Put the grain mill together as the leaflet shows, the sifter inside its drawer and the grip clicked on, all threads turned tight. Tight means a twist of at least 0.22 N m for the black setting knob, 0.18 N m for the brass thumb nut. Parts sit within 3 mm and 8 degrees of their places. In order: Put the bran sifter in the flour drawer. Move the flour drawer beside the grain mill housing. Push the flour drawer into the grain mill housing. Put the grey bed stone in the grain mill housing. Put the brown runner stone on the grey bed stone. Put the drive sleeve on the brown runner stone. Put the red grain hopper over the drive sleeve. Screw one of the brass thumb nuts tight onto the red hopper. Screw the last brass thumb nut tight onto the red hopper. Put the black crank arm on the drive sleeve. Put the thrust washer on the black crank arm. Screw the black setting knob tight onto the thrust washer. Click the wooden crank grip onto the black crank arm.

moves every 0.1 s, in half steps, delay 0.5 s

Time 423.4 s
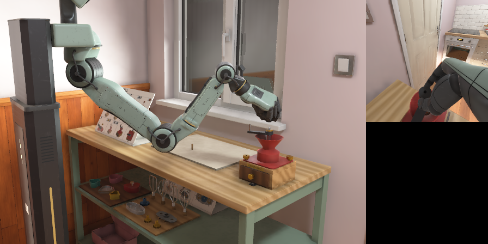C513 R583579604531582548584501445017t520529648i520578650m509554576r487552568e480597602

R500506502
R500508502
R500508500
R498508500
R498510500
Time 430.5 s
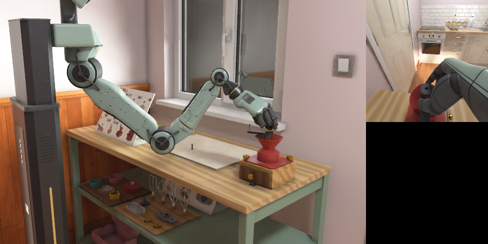C513 R579584606547583530552501415025t520527649i519591650m508552589r487549579e476603615

R527500507i500502500
R528502521
R539504518t505507500
R543504502t506509500
R529502499t505511499
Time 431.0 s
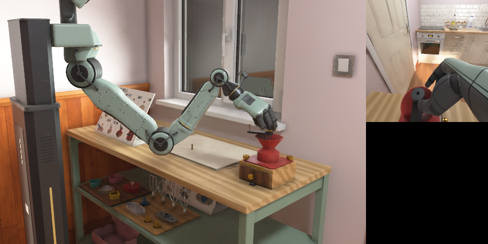C513 R581583600546583531553502415028t516521649i520584650m508552589r487549579e478601611

R489500528t502512499
R456498553
R459500531t499503499
R472500495t498497500
R472502479t498495501
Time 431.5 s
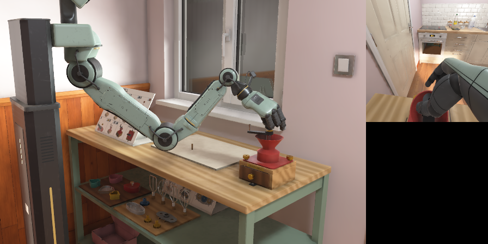C513 R589584604546583531552502415025t522525649i520586650m507552590r487549579e482597613

R465502483t498496501i499495500
R462500497i499494499
R471498499i499493500
R510500469i500492499
R541502444i500493499
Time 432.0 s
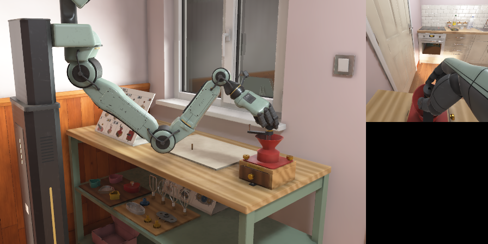C513 R581584607547583530552501415024t520528648i520591650m507552590r487549579e477602616

R532502456i500498500
Ri500502500
R502500499t502506499
Rt502507499
R504502501t503507499
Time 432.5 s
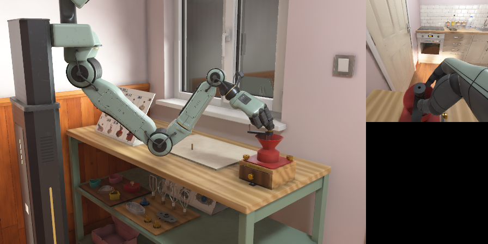C513 R580584600547583530552501415023t519526649i520584650m507552589r487549579e477602612

R510502509t503508499
R520500519t504509499
R530502522t505509499
R539504518t508510499
R543502502t509513499
